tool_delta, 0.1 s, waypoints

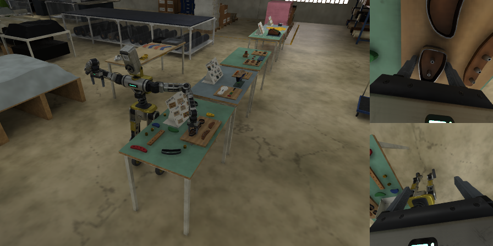R -791 862 1977, 0 100 0, -90 0 44, 110. L 93 1277 1814, 0 100 0, 89 0 -45, 70. Base. Camera 1313, 1 54 84, 100 -1 0

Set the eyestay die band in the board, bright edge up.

R499500499 L500500499500500499499 B500500500
